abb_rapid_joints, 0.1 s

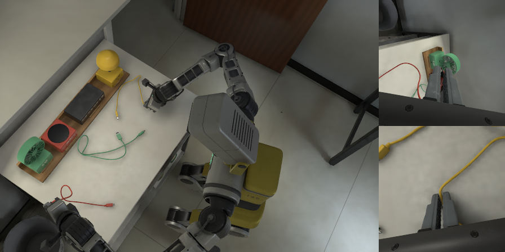R joints 50 65 -69 122 -135 72 -119, 434 -264 20, 44 -1 -90, -3 -100 0, 6. L joints 66 57 -30 96 72 -82 82, 566 328 312, 70 -25 -67, 52 -45 72, 7. Torso joints 331. Base. Camera 214 473 1516, 0 -42 -91, -96 -27 12
T_ROB_R: MoveAbsJ [49.9,65.2,-68.8,122.3,-134.5,71.7,-118.9], vmax, fine, tool0;
T_ROB_R: g_MoveTo 5.8;
T_ROB_L: MoveAbsJ [66.1,57.1,-30.2,96.1,72.0,-82.0,81.9], vmax, fine, tool0;
T_ROB_L: g_MoveTo 6.8;
Set_torso [330.7];
Set_base [0.0,0.0,0.0];

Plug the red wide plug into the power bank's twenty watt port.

T_ROB_R: MoveAbsJ [49.9,64.5,-68.9,122.2,-135.0,72.3,-118.1], vmax, fine, tool0;
T_ROB_R: g_MoveTo 30.4;
T_ROB_L: g_MoveTo 0.2;
